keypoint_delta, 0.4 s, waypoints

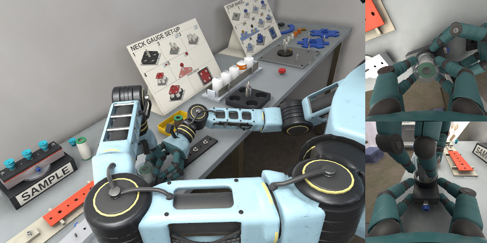R -125 571 588, -58 34 -74, -79 0 62, 41, tips 19 -29 131, 19 29 131, -19 32 132, -19 -33 132. L -148 528 558, 0 100 -1, 86 1 52, 32, tips 20 24 129, 19 -24 130, -19 -22 130, -19 23 130. Base. Camera 608, -5 56 83, 100 9 0

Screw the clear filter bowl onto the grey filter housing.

R500500499503500497496500503t500500500i500500500m500458484r500542484 L502499500486499458509500544t498473488i501542475m501539478r501460477 B500500500
